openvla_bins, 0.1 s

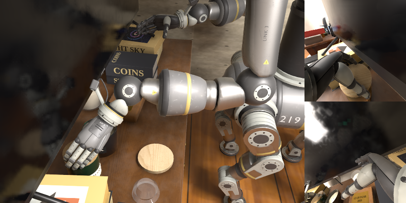R -2 -236 938, -48 72 -51, -88 -37 30, 81, tips 13 -10 103, 18 89 104, 3 90 105, -11 90 102, -24 88 86. L -190 122 696, -53 61 60, 33 -50 80, 77, tips 13 12 103, 18 -73 106, 4 -83 106, -10 -81 103, -23 -74 92. Camera 643, 0 -79 -62

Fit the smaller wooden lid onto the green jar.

128 128 128 128 128 128 255 128 128 128 128 128 128 128 128 128 128 128 128 128 128 128 128 129 129 128 128 128 196 128 128 128 128 128 128 128 128 128 128 128 128 128 128 128
